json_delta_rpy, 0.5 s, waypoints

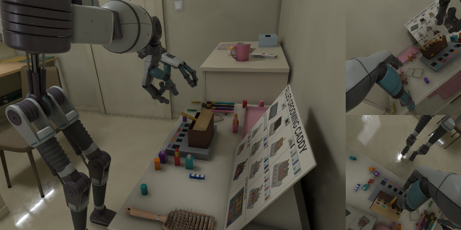R 565 -2 202, 69 1 -73, -73 1 -69, 17, tips 21 32 154, 23 84 155, 9 55 93. L 531 247 157, 22 -4 -97, -96 18 -23, 119, tips 22 14 152, 30 -130 154, 6 -130 154. Base. Camera 864 -794 528, -31 84 -44, 95 31 -7

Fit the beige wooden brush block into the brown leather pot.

{"right": {"position": {"x": 6.0, "y": 1.3, "z": -42.5}, "rotation": {"roll": -0.4, "pitch": -17.5, "yaw": -0.5}, "grip": 0.15, "thumb": {"thumb_x": 0.0, "thumb_y": -0.1, "thumb_z": 0.0}, "index": {"index_x": -0.2, "index_y": 0.3, "index_z": 0.0}}, "left": {"position": {"x": 0.2, "y": 0.2, "z": 0.3}}, "base": {"forward": 0.1, "left": 0.2, "turn_left": 0.0}}
